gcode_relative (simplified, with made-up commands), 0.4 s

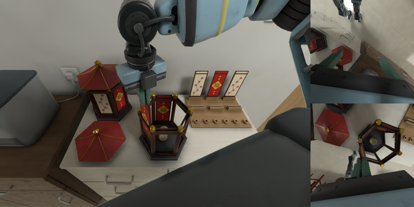R 386 -113 296, 0 0 -100, 13 -99 0, 4. L 270 226 371, 0 0 -100, 0 100 0, 110. Base. Head -23 46. Camera 109 -31 578, 64 -27 -72, -39 -92 0

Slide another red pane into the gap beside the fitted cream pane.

T1 G91 G1 X-0.4 Y-0.7 Z-54.0 A0.0 B0.0 C0.0 S0.0
